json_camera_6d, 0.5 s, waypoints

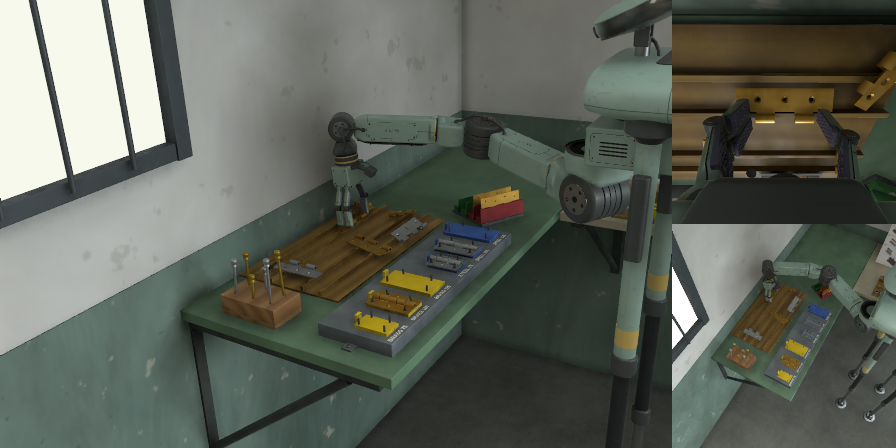R 52 -24 1967, 15 93 32, 56 -35 75, 84. Base. Camera 768, -6 -92 -38
{"arm": {"position": [0.052, -0.024, 1.967], "rotation": [-0.811, -0.069, 0.580, 0.564, -0.352, 0.747], "gripper": 0.084}, "base": [0.000, 0.000, 0.000]}

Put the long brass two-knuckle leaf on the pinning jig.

{"arm": {"position": [0.052, -0.024, 1.967], "rotation": [-0.812, -0.076, 0.578, 0.564, -0.355, 0.746], "gripper": 0.064}, "base": [0.000, 0.000, 0.000]}
